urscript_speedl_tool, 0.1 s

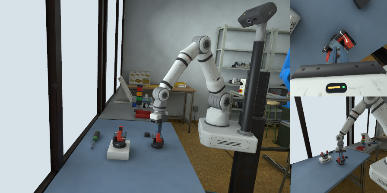R 94 394 1034, 0 100 0, 61 0 79, 10. Base. Camera 469, 1 18 98, 100 -6 0

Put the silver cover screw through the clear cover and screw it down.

speedl(in_tool([0.000, 0.000, 0.000, -0.01, 0.00, 2.07]), a=5)
rq_move(254)
set_base([0.000, 0.000, 0.00])
